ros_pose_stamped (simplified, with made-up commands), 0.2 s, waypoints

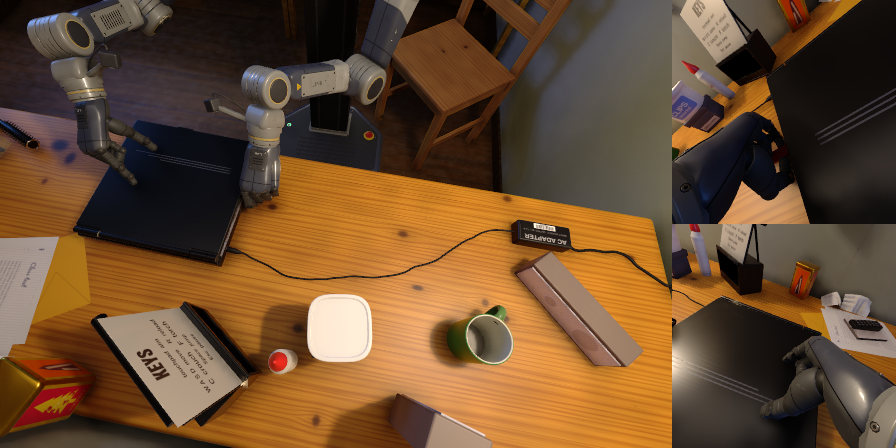R 536 -324 57, 4 37 -93, 100 -8 1, 52, tips 19 0 126, 16 89 128, 6 45 63, -10 43 56, -22 42 51. L 544 -73 1, 2 -4 -100, -100 2 -2, 4, tips 17 -33 106, 18 -59 108, 7 -45 63, -10 -43 56, -22 -42 51. Base. Camera 854 126 631, -39 -2 -92, -14 99 3
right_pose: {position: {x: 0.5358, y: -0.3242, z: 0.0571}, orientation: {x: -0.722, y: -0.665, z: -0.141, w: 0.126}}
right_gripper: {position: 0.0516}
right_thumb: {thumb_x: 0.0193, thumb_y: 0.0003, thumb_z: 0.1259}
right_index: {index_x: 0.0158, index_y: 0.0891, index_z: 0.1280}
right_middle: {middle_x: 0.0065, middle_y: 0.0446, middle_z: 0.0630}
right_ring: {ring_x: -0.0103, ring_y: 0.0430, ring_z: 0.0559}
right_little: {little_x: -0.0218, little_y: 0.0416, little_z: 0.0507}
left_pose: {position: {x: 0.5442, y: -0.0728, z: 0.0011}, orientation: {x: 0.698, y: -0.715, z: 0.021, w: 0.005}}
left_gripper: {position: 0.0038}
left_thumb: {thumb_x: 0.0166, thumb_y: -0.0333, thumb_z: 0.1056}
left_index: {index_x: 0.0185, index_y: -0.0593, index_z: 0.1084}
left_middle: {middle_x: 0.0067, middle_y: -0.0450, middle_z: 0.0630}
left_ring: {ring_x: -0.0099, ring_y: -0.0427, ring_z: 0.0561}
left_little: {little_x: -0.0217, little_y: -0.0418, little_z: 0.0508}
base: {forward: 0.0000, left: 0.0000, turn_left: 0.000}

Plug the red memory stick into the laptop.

right_pose: {position: {x: 0.5351, y: -0.3224, z: 0.0455}, orientation: {x: -0.722, y: -0.665, z: -0.139, w: 0.129}}
right_gripper: {position: 0.0364}
right_thumb: {thumb_x: 0.0162, thumb_y: 0.0111, thumb_z: 0.1269}
right_index: {index_x: 0.0152, index_y: 0.0846, index_z: 0.1283}
right_ring: {ring_x: -0.0107, ring_y: 0.0427, ring_z: 0.0555}
right_little: {little_x: -0.0214, little_y: 0.0416, little_z: 0.0507}
left_pose: {position: {x: 0.5424, y: -0.0803, z: 0.0015}, orientation: {x: 0.692, y: -0.722, z: 0.008, w: 0.011}}
left_gripper: {position: 0.0000}
left_thumb: {thumb_x: 0.0210, thumb_y: -0.0523, thumb_z: 0.0956}
left_index: {index_x: 0.0226, index_y: -0.0383, index_z: 0.0943}
left_middle: {middle_x: 0.0067, middle_y: -0.0450, middle_z: 0.0631}
left_ring: {ring_x: -0.0101, ring_y: -0.0421, ring_z: 0.0559}
left_little: {little_x: -0.0213, little_y: -0.0418, little_z: 0.0507}
base: {forward: 0.0000, left: -0.0001, turn_left: -0.001}
